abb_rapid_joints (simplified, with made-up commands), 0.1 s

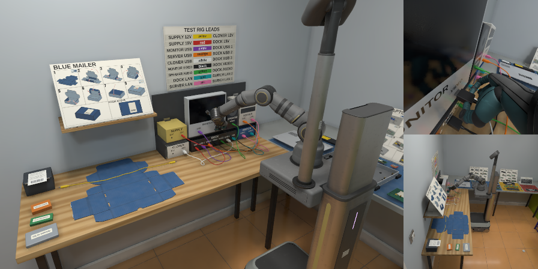R joints -26 54 -1 71 124 -58 -24, 629 120 121, 53 3 -85, 6 -100 0, 9, tips 15 24 91, 17 53 92, 6 38 52. Torso joints 580. Base. Camera -639 969 753, 80 -45 -40, -50 -87 -1
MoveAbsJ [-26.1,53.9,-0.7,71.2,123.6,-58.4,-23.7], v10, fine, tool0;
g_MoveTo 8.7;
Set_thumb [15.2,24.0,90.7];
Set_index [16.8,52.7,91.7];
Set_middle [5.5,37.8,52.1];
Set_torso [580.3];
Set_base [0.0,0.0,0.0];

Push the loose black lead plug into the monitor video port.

MoveAbsJ [-26.1,54.1,-0.6,70.7,123.6,-58.4,-23.9], v20, fine, tool0;
g_MoveTo 0.0;
Set_thumb [17.8,44.0,80.2];
Set_index [19.2,32.7,78.2];
Set_middle [5.5,37.8,52.0];
Set_base [0.1,0.1,0.0];
